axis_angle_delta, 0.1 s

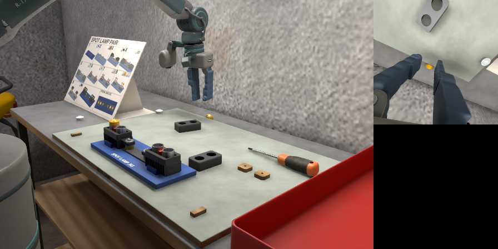R 742 1 96, 9 -2 -100, -11 99 -2, 32. Base. Camera -69 -811 362, 65 69 -30, 73 -68 0

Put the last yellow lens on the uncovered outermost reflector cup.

position: 4.4 0.3 -2.1; rotation: 0.09 -0.32 -0.94 8.7
base: 0.0 0.0 0.0
